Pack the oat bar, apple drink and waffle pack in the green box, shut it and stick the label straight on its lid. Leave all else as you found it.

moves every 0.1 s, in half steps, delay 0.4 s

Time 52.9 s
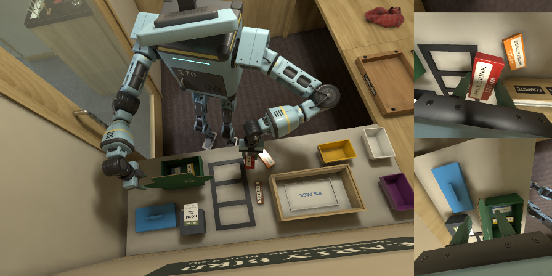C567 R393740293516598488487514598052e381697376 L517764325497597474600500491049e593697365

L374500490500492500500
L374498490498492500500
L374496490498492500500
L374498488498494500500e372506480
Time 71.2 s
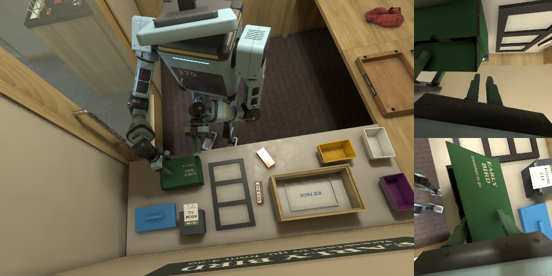C567 R418765316537590478510473404064e376736399 L454749325490543410593472476015e527760386

R499500508531500505500 L468502400490568457500
R499502506 L470506400489568459500
R499506506508500501506 L475520409488560466500
L485536428490542477500
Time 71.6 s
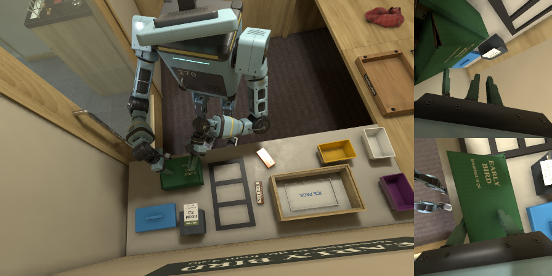C567 R418764318535594496510492401065e379731392 L448746303466551421555443439015e536747363

L493552450494526489500
L497558470497512494500
L501552484
L501536492
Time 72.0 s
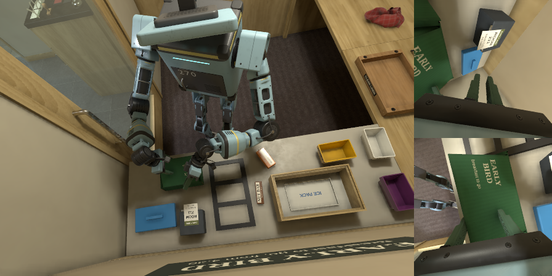C567 R418764318534594501510498401066e380729390 L442750284448556435511429430015e540733349

L501520494
hold
hold
L500500500
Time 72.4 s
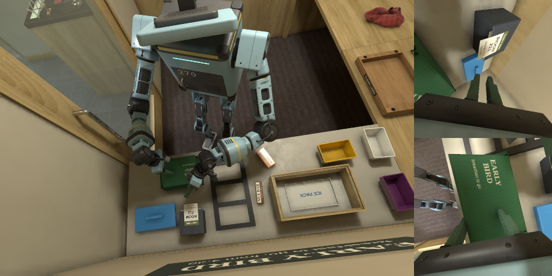C567 R418764318534594501510498401066e380729390 L442759279446556437505428431015e539733349

hold
R498508511506500499520 L500502500500500500540
R498512523
R496518525 L503506493496500501500
R497526519502500502500 L508516478490500500500
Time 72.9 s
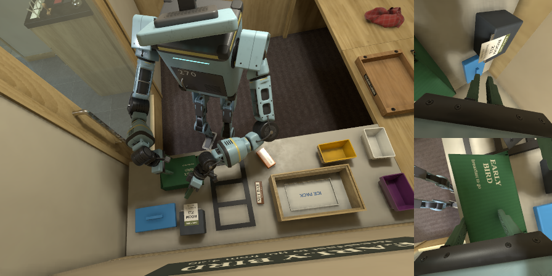C567 R418764318534594501510498401066e380729390 L442761279446556437505428431015e539734350

R498532513 L513528469487498498500
R499536508 L512530465487498498500
R499528504 L508528466490500500500
R499516504 L505524469
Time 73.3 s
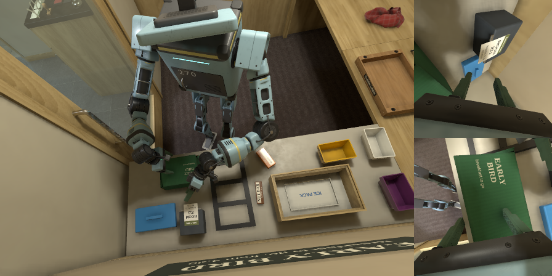C567 R418767322534594503510499401086e379732393 L443763277446554435505426433055e539734350

L504518477
L502510487
hold
hold
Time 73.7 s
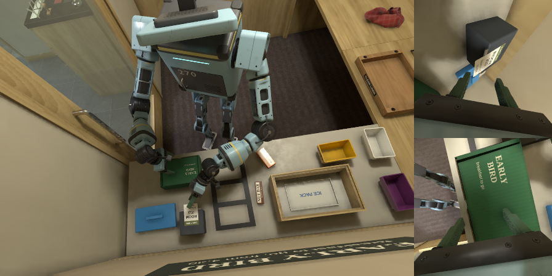C567 R417771323534594502510499401086e379734395 L445769269447550432505421439055e536735351

hold
R499512504 L500500500500500500460
R499514504 L500500500500500500460
L500500500500500500460
R499514504 L500500498500500500465
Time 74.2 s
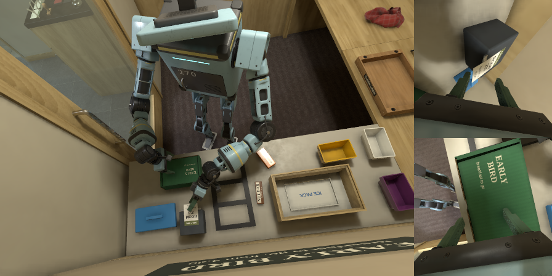C567 R417771323534594502510499401086e379734395 L445770268447550432505421439055e536735350

hold
hold
hold
L500496498
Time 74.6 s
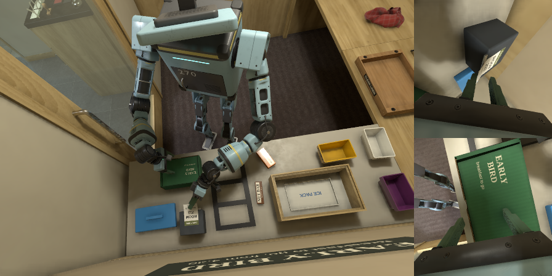C567 R417771323534594501510498401086e379734395 L445770268447550432505421439020e536735351

L500478498
L500456498
R499514504 L500442498
L499434496
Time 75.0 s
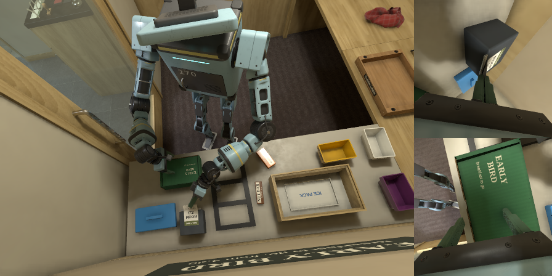C567 R417771323534594501510498401086e379734395 L445770268447550432505421439000e536735351

L499432494
L500436490
L501460492
hold
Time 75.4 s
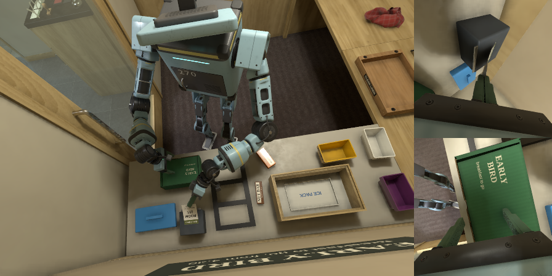C567 R417771323534594501510498401086e379734395 L445759268447549431505421439000e538731348

hold
hold
hold
hold
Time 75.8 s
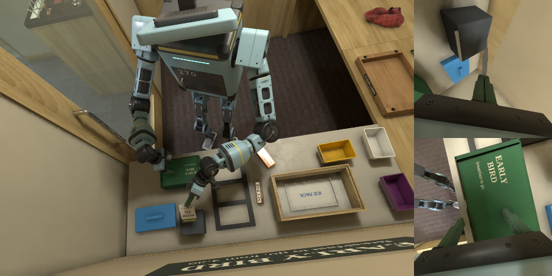C567 R417771323534594501510498401086e379734395 L445749267447550432505421439000e539727345

hold
hold
hold
R499486504
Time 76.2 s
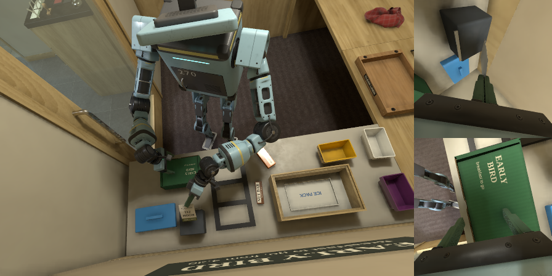C567 R417771323534594501510498401086e379734395 L445749267447550431505421439000e539727345

R493456505502500500500
R472424511485500497500 L500498498
R448418528471500497500e430506549
R435440554473500497500
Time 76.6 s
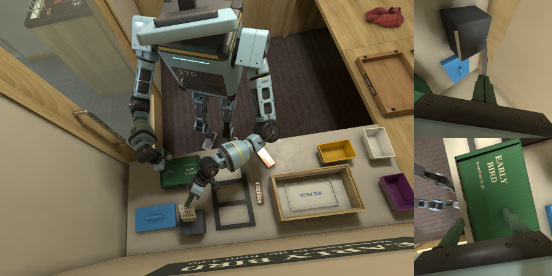C567 R417771323534594502510498401086e379734395 L445749267447550432505421439000e539727345

R430464576481500497500e414508585
R434480587487498498500e411498593
R435488593492498499500e422496599
R438498596e435496603 L500504500
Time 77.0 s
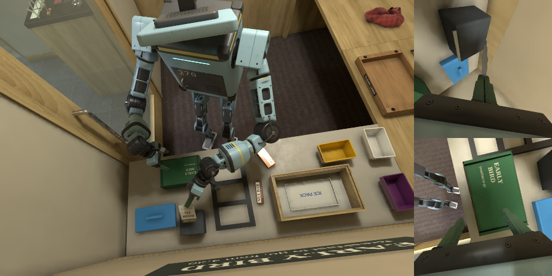C567 R410756327535593489510484402086e366735404 L445749266447549431505421439000e539727345

R442504596500498500500e445492601
R451506580
R466504557502498500500
R483502529
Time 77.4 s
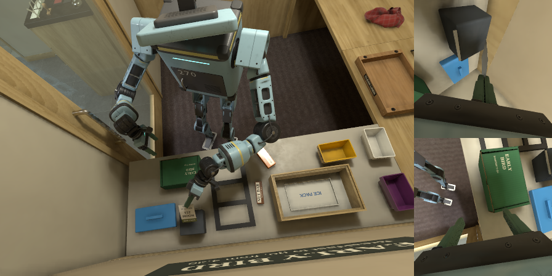C567 R398752344536591481511476404086e352735420 L445749266447550432505421439000e539727345

hold
hold
hold
L488500533498498498500
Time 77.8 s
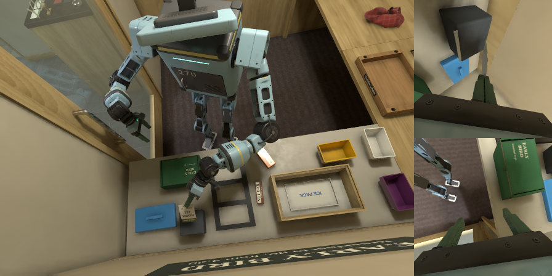C567 R387752362536591481512475404086e343732440 L445749266447549431505421439000e539727345

L476498569494498499500
L467498599490498500500
L462496615487498498500
L457496622487498498500
